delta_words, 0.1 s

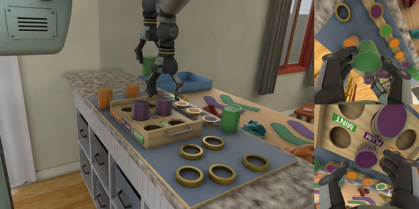R 38 270 881, 0 100 0, -90 0 44, 86, tips 0 -54 145, 23 48 147, 0 50 147, -23 47 147. L -28 173 1089, 1 100 0, 98 -1 -21, 61, tips 0 40 145, 23 -32 146, 0 -39 147, -23 -31 147. Camera 399, 1 34 94, 100 -4 0

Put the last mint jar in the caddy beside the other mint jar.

R right 23 up 38 near 6 ccw 2 open 7t500497500i500506500m500504500r500506500 L right 5 up 4 near 55 ccw 6 close 15t500469492i500518496m500520497r500518496
